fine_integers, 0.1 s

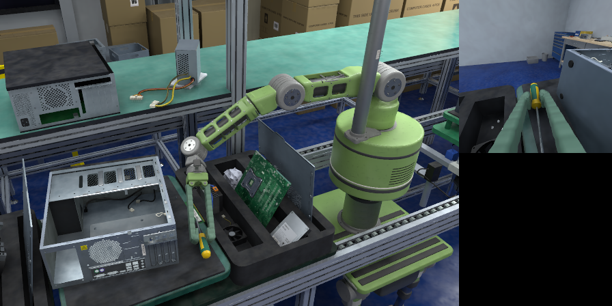R -118 846 907, -84 27 -48, 23 96 14, 25. Camera -1045 1199 1846, 76 -37 -53, -44 -90 0
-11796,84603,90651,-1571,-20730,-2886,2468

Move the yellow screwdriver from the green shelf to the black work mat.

-11901,84632,89561,-1574,-20721,-2915,0
